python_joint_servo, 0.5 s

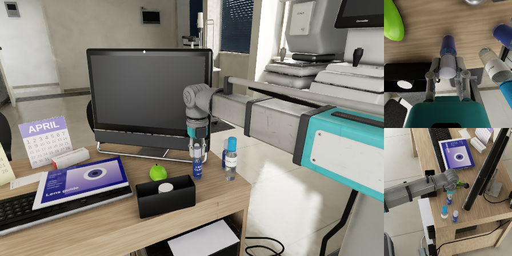R joints -9 106 106 0 -90 16, 733 115 100, 0 1 -100, -11 -99 -1, 24. Torso joints 545. Camera 134 418 465, 84 -40 -38, -43 -90 -1
arm.servo_j([-0.166, 0.106, 0.106, 0.006, -1.567, 0.279])
arm.gripper.move(0.024)
torso.move(0.545)

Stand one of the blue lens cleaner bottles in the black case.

arm.gripper.move(0.014)
torso.move(0.594)
